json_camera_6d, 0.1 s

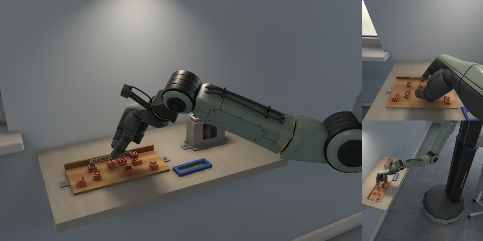R -161 66 883, -54 80 26, -18 -41 89, 14, tips 20 33 149, 20 79 150, 8 52 89, -13 48 80. Base. Camera 511, 1 -91 -41
{"arm": {"position": [-0.161, 0.066, 0.883], "rotation": [-0.820, -0.440, -0.367, -0.179, -0.413, 0.893], "gripper": 0.014, "thumb": [0.020, 0.033, 0.149], "index": [0.020, 0.079, 0.150], "middle": [0.008, 0.052, 0.089], "ring": [-0.013, 0.048, 0.080]}, "base": [0.000, 0.000, 0.000]}

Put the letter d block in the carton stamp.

{"arm": {"position": [-0.190, 0.094, 0.870], "rotation": [-0.819, -0.452, -0.352, -0.153, -0.419, 0.895], "gripper": 0.014, "thumb": [0.020, 0.033, 0.149], "index": [0.020, 0.079, 0.150], "middle": [0.008, 0.052, 0.090], "ring": [-0.013, 0.048, 0.079]}, "base": [0.000, 0.000, 0.000]}
